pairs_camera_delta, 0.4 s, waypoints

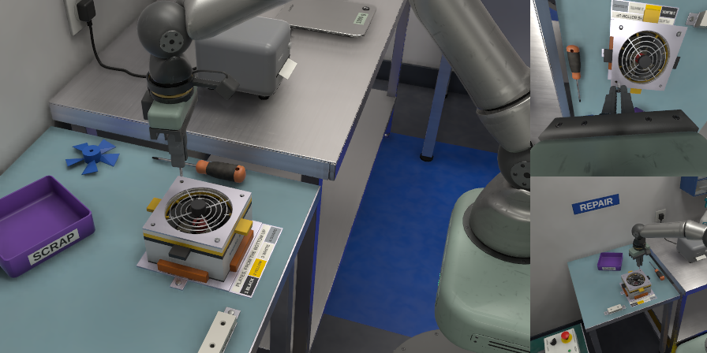R -137 -32 1033, 0 76 65, -14 64 -75, 7. Base. Camera 1586, 0 -76 -65

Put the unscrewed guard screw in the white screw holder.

position x=+37 y=+95 z=-125 rotation rx=-0.3 ry=+17.4 rz=+14.7 grip=-7
